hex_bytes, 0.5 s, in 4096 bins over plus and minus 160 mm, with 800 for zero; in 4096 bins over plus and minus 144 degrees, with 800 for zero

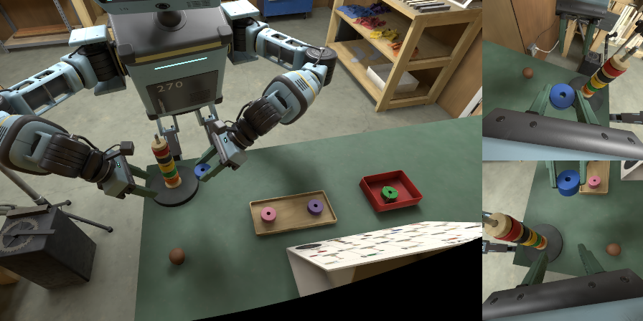R -258 542 405, 47 84 28, 49 2 -87, 58. L -118 530 440, -74 62 -26, -32 1 95, 44. Camera 709, -2 75 66, 100 3 0

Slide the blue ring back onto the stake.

717C9191A7F86E681778BCA3AB87398558017C0BF0
